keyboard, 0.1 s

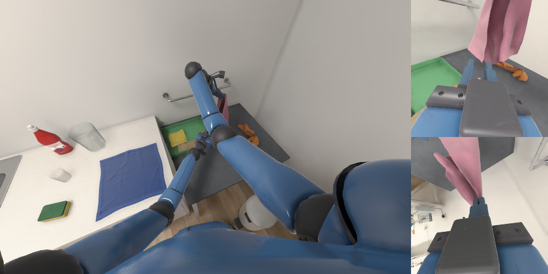R 84 458 645, 61 74 27, -16 -22 96, 2. L 39 669 577, 46 10 88, 89 0 -46, 26. Base. Head -10 52. Camera 1622, 0 79 61, 100 0 0

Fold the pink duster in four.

R> x2 L> d2 w3
